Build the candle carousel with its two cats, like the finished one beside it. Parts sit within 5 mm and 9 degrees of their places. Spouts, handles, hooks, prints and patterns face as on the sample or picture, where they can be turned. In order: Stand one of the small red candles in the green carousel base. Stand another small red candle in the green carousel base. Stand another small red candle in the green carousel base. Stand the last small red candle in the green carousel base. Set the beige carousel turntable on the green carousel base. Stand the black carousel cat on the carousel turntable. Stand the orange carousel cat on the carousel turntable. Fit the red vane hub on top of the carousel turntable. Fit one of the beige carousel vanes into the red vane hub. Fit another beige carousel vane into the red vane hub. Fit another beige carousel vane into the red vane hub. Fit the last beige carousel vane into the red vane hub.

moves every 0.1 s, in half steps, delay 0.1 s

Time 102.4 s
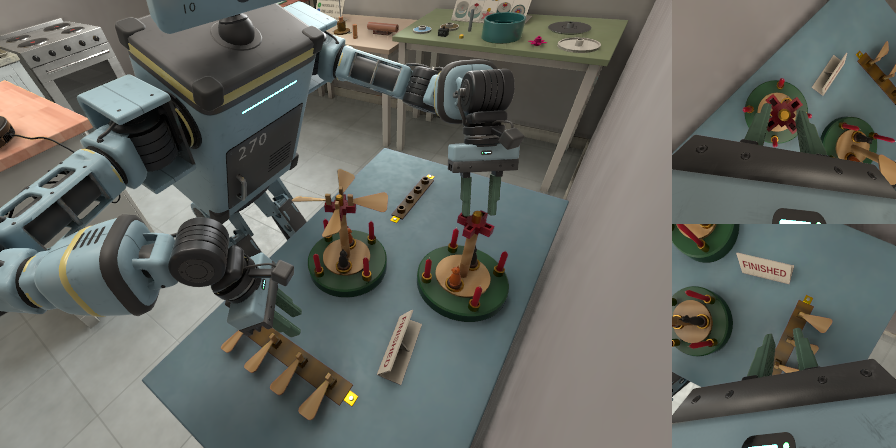C544 R469633329542591500501500400027e369582322 L556619373497588454400500506036e547600468

R501508503500536500500 L507462582501492498500
R501510503500536500500 L508488601503490499500
R500512500500538500500 L509502608504490502500e516524590
R498514499500538500500 L509506608502488501500
R498514499500538500500 L509508608502488501500
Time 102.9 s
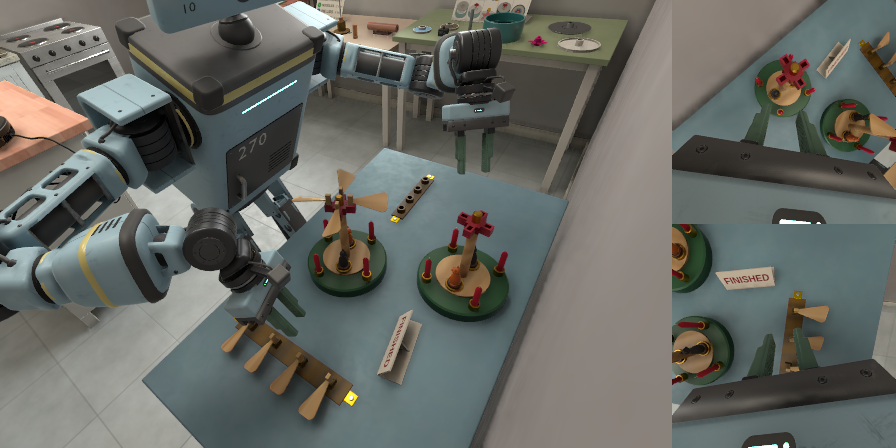C544 R469635329540591487468500405027e371584321 L557611395501589455400500498036e552600486

R498514499500538500500e522500493 L508506610504490502500
R497514501500538500500 L508510610504490502500
R498514499500538500500 L509514608504488502500
R498516499500538500500 L509516608504488500500
R498516499500538500500 L509520608503488499500
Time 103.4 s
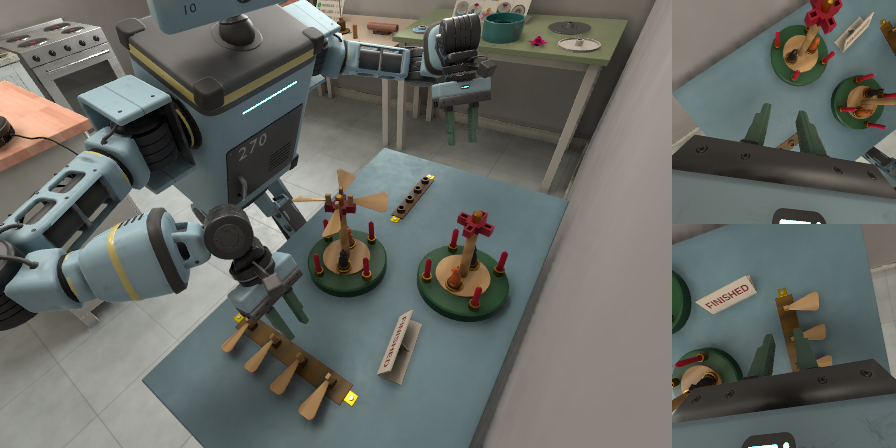C544 R469639329533591473437500423027e377585319 L560613425505590457401500487036e552603515

R497516501500538500500 L508522601502490501500
R497514501500538500500 L507520590502492501500
R496516500499538502500 L506516566502494501500
R496516500499538502500 L503510542502496501500
R496516498500538500500 L501506519
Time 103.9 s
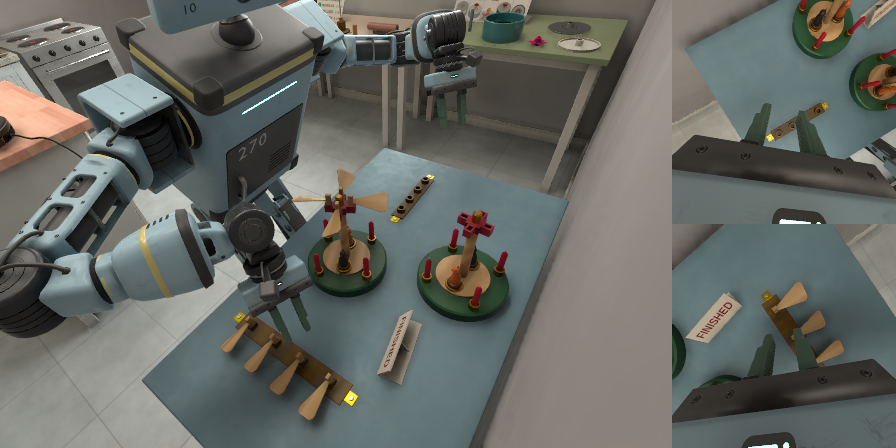C544 R468643329523591464415500447027e385588318 L562618449509591459402500479036e543599542

R496516498500538500500e530506498 L502502505
R496516500500538500500
R497514501500538500500
R496516503500538500500
R496516503500538500500
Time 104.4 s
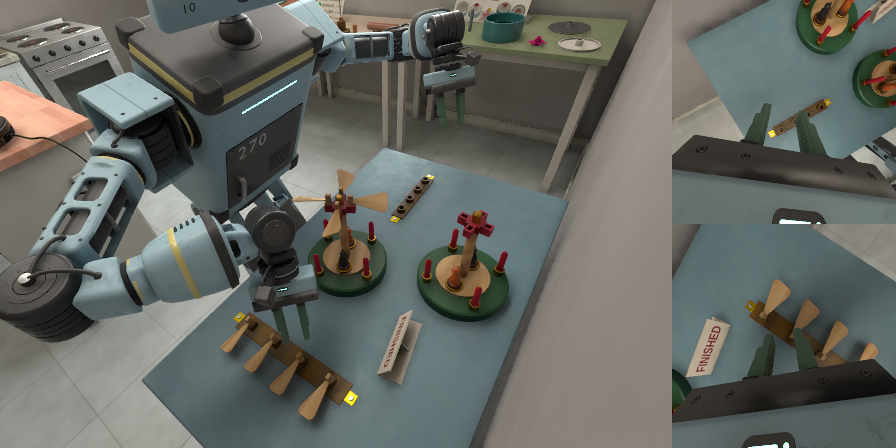C544 R467648329506591458401500485027e394591317 L562619453509591460403500477036e542597545

R496516500500538500500
R496514500500538500500
R495516502500538500500
R495516502500538500500
R497516501500536500500e521508502
